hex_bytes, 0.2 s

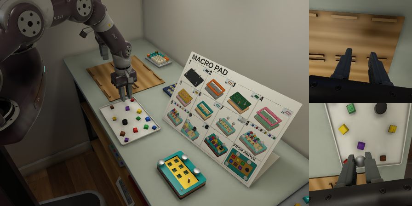R -128 617 811, 0 100 0, -83 0 -56, 21. L -258 563 1086, 0 100 -1, -41 1 91, 36. Base. Camera 683, -1 63 78, 100 1 0

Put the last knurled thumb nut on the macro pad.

A6A8657D1810808702D2B8008008008008008009E8800800800
